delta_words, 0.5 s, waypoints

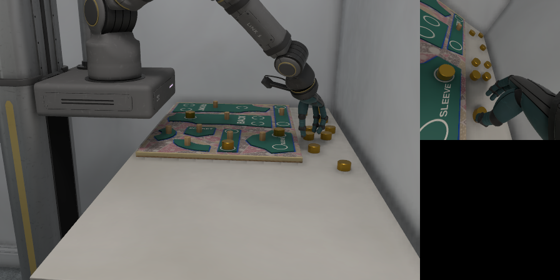R 250 313 1043, -1 100 0, 76 0 65, 39, tips 12 13 105, 18 65 106, 3 65 105. Base. Camera 365, 0 31 95, 100 0 0

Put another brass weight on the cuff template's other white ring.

R right 10 down 13 near 15 ccw 3 open 1t500500500i500500500m500499500 B500500500
